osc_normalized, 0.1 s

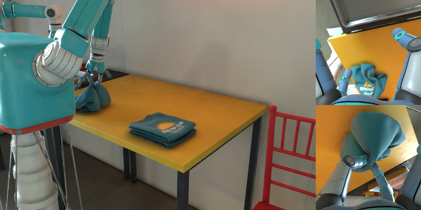R 321 -16 130, 0 34 -94, -11 94 34, 2, tips 0 -6 122, 96 0 108, 0 10 122, -97 0 108. L 362 334 204, 0 0 -100, 81 59 0, 100, tips 0 57 123, 96 0 108, 0 -56 123, -96 0 108. Base. Camera -440 -1147 534, 67 65 -36, 69 -72 -1

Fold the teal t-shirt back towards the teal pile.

[0.001, -0.040, -0.034, 0.025, -0.003, 0.002, 1.00, 0.000, 0.000, 0.000, 0.000, 0.000, 0.000, 0.000, 0.000, 0.000, 0.000, 0.000, 0.000, 0.000, 0.000, 0.000, 0.000, 0.000, 0.000, -0.59, 0.000, 0.000, 0.000, 0.000, 0.000, 0.000, 0.000, 0.000, 0.000, 0.000, 0.000, 0.000, 0.000, 0.000, 0.000]
